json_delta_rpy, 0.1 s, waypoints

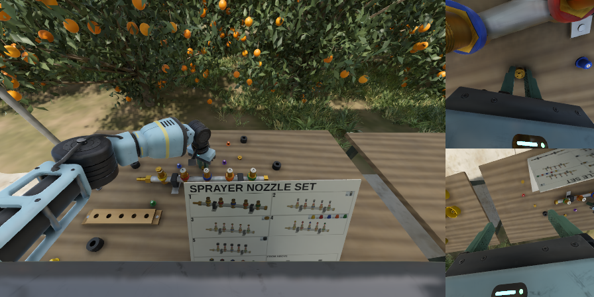R 348 -414 468, 0 0 -100, 0 100 0, 110. L 569 89 14, 0 1 -100, 48 88 0, 20. Base. Camera 152 0 570, 69 0 -72, 0 -100 0

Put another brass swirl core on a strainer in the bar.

{"right": {"position": {"x": -0.7, "y": -0.3, "z": 0.6}}, "left": {"position": {"x": -1.4, "y": 0.9, "z": 31.4}, "grip": 0.00}, "base": {"forward": -0.1, "left": 0.2, "turn_left": 0.0}}
